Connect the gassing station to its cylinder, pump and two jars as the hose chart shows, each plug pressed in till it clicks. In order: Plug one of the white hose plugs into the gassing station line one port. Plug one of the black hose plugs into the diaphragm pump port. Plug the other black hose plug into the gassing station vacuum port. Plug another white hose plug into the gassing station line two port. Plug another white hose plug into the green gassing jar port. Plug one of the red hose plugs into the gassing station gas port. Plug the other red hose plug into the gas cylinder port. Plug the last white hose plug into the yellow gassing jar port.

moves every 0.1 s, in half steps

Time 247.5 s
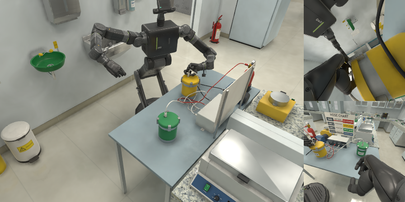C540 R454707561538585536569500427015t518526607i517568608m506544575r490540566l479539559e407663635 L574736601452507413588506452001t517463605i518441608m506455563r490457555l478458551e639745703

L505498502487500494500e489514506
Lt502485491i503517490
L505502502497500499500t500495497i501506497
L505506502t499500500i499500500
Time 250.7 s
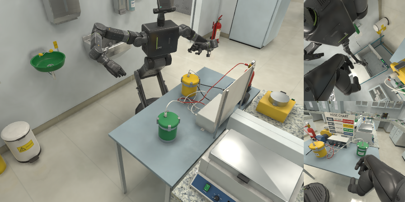C540 R454707561538585536569500428015t518526607i517568608m506544575r490540566l479539559e407663635 L586709639452504412588502452015t517474606i517432607m506457574r490460566l479461560e641740735

hold
hold
hold
hold
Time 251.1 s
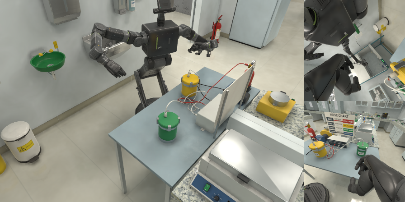C540 R454707561538585536569500427015t518526607i517568608m506544575r490540566l479539559e407663635 L586709639452504412588502452015t517474606i517432607m506457574r490460566l479461560e642740735

hold
hold
hold
hold
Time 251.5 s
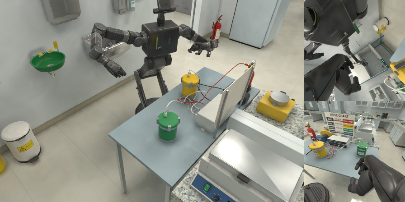C540 R454707561538585536569500427015t518526607i517568608m506544575r490540566l479539559e407663635 L586709639452504412588502452015t517474606i517432607m506457574r490460566l479461560e642740735

hold
hold
hold
hold
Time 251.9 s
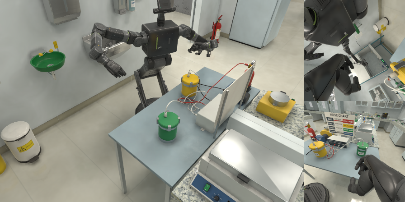C540 R454707561538585536569500427015t518526607i517568608m506544575r490540566l479539559e407663635 L586709639452504412588502452015t517474606i517432607m506457574r490460566l479461560e642740735

done
